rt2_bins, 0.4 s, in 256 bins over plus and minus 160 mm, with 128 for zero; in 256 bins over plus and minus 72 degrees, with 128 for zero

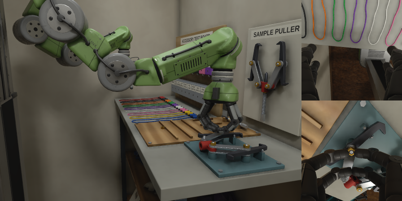R 538 -277 42, -5 -4 -100, 61 -79 0, 8, tips 18 -12 130, 18 12 131, -18 7 128, -18 -7 129. L 393 355 119, 0 0 -100, 0 -100 0, 126, tips 18 74 147, 18 -74 147, -18 -74 147, -18 74 147. Base. Camera 153 -828 259, 30 94 -18, 95 -31 -1

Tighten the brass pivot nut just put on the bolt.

0 127 128 128 127 128 124 254 128 126 129 128 130 130 128 128 128 128 127 129 128 128 128 128 128 128 0 128 128 128 128 128 128 128 128 128 128 128 128 128 128 128
